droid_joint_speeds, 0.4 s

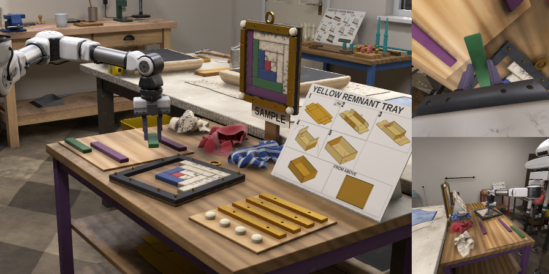R joints -48 96 94 110 87 83 55, 708 -61 91, 1 0 -100, 89 -46 1, 31. Torso joints 636. Base. Camera -234 -1726 642, 54 79 -28, 83 -57 0

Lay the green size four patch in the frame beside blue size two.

[0.19, -0.01, -0.01, 0.03, 0.00, 0.01, 0.45, 1.00, 0.000, 0.000, 0.000, 0.000]
